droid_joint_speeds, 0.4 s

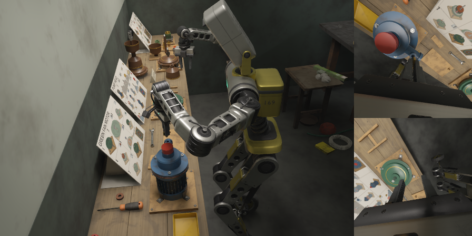R joints 100 89 -80 113 -81 109 -53, 329 -419 282, 0 0 -100, -98 19 0, 44. L joints 103 56 -84 115 104 -102 91, 379 223 286, 0 0 -100, 51 -86 0, 5. Torso joints 393. Base. Camera 195 1229 1064, 11 -81 -57, -99 -8 -8

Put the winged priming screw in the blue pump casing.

[0.00, 0.00, 0.00, 0.00, 0.00, 0.00, 0.00, 0.60, -0.12, 0.04, -0.05, 0.07, -0.12, 0.11, 0.01, 1.00, 0.000, 0.000, 0.000, 0.000]
